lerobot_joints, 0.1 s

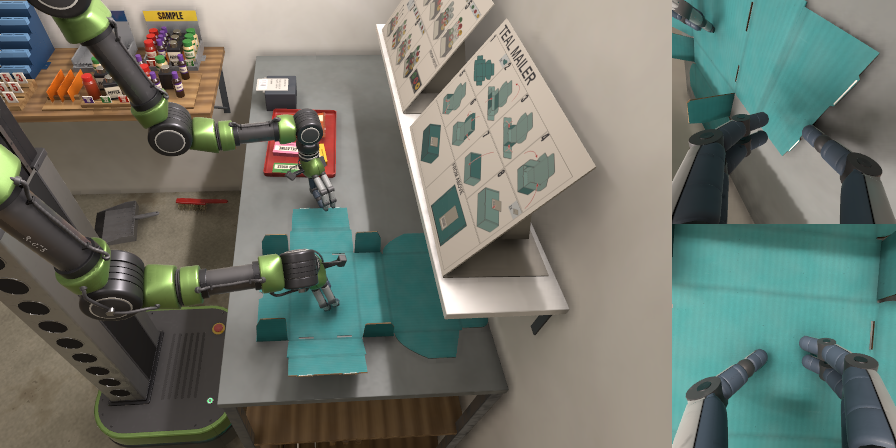R joints -10 6 82 38 -72 76, 555 -81 842, 35 -1 -94, 16 -99 7, 36, tips 0 -27 145, 12 25 147, -12 27 147. L joints 9 10 80 0 -89 -71, 558 211 858, 30 -58 -76, -35 67 -65, 37, tips 0 29 146, 12 -25 147, -12 -25 147. Torso joints 737. Base. Camera 517 -656 1806, 6 64 -77, 100 -6 2
{"right_j1.pos": -9.7, "right_j2.pos": 5.7, "right_j3.pos": 81.6, "right_j4.pos": 38.3, "right_j5.pos": -72.2, "right_j6.pos": 75.5, "right_grip.pos": 28, "right_thumb_x.pos": 0.0, "right_thumb_y.pos": -26.9, "right_thumb_z.pos": 145.3, "right_index_x.pos": 11.5, "right_index_y.pos": 25.0, "right_index_z.pos": 146.9, "right_middle_x.pos": -11.5, "right_middle_y.pos": 26.9, "right_middle_z.pos": 146.7, "left_j1.pos": 9.0, "left_j2.pos": 9.6, "left_j3.pos": 79.7, "left_j4.pos": 0.3, "left_j5.pos": -88.9, "left_j6.pos": -71.5, "left_grip.pos": 29, "left_thumb_x.pos": 0.0, "left_thumb_y.pos": 29.0, "left_thumb_z.pos": 146.3, "left_index_x.pos": 11.5, "left_index_y.pos": -25.1, "left_index_z.pos": 146.7, "left_middle_x.pos": -11.5, "left_middle_y.pos": -25.1, "left_middle_z.pos": 147.1, "t1.pos": 737.1, "forward.pos": 0.0, "left.pos": 0.0, "turn_left.pos": 0.0}

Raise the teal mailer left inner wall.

{"right_j1.pos": -9.2, "right_j2.pos": 5.9, "right_j3.pos": 79.2, "right_j4.pos": 39.4, "right_j5.pos": -71.2, "right_j6.pos": 73.6, "right_grip.pos": 37, "right_thumb_x.pos": 0.0, "right_thumb_y.pos": -28.9, "right_thumb_z.pos": 147.2, "right_index_x.pos": 11.5, "right_index_y.pos": 24.7, "right_index_z.pos": 147.3, "right_middle_x.pos": -11.5, "right_middle_y.pos": 42.9, "right_middle_z.pos": 150.7, "left_j1.pos": 8.4, "left_j2.pos": 9.4, "left_j3.pos": 83.3, "left_j4.pos": 0.7, "left_j5.pos": -92.6, "left_j6.pos": -70.9, "left_grip.pos": 27, "left_thumb_x.pos": 0.0, "left_thumb_y.pos": 25.8, "left_thumb_z.pos": 145.3, "left_index_x.pos": 11.5, "left_index_y.pos": -25.4, "left_index_z.pos": 146.8, "left_middle_x.pos": -11.5, "left_middle_y.pos": -24.7, "left_middle_z.pos": 147.0, "t1.pos": 736.2, "forward.pos": 0.0, "left.pos": -0.1, "turn_left.pos": 0.0}
